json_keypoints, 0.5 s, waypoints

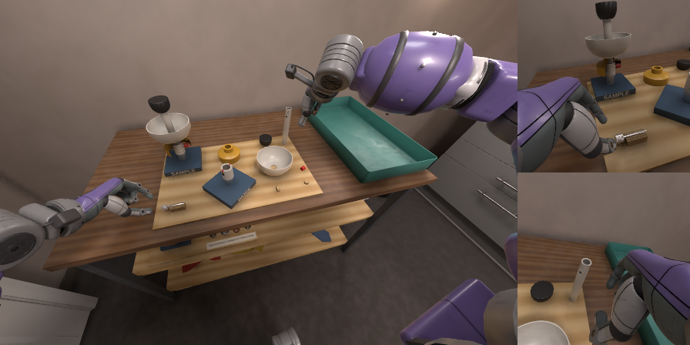R 570 -350 167, 17 11 -98, 73 -68 5, 24, tips 16 20 107, 16 74 108, 6 44 74, -10 40 66. L 516 132 71, 5 -51 -86, -98 13 -14, 15, tips 15 -26 124, 15 -68 126, 6 -44 74, -10 -40 66. Base. Head -24 47. Camera 177 -32 447, 62 -27 -73, -40 -92 0
{"right": {"points": [549.9, -362.9, 284.0, 554.4, -334.7, 165.4, 586.3, -364.3, 167.6], "thumb": [16.2, 20.0, 106.6], "index": [16.4, 73.7, 108.0], "middle": [6.2, 43.6, 73.9], "ring": [-9.8, 40.2, 66.0]}, "left": {"points": [509.3, 192.7, 173.9, 498.4, 133.9, 68.4, 532.8, 129.3, 73.3], "thumb": [14.8, -25.8, 124.4], "index": [15.2, -68.1, 125.6], "middle": [6.2, -43.7, 74.2], "ring": [-10.0, -40.2, 66.5]}, "base": [0.0, 0.0, 0.000], "head": [-0.413, 0.820]}

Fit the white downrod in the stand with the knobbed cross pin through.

{"right": {"points": [608.4, -362.2, 310.9, 597.5, -345.3, 190.6, 637.7, -362.4, 192.5], "thumb": [16.1, 19.9, 106.6], "index": [16.3, 73.7, 107.9], "middle": [6.2, 43.5, 73.6], "ring": [-9.8, 40.1, 65.2]}, "left": {"points": [510.9, 192.8, 173.1, 499.1, 134.3, 67.5, 533.6, 129.1, 72.5], "thumb": [14.8, -24.9, 124.4], "index": [15.4, -67.9, 125.5], "middle": [6.1, -43.8, 74.1], "ring": [-10.2, -39.9, 66.2]}, "base": [-0.3, 0.2, 0.000]}
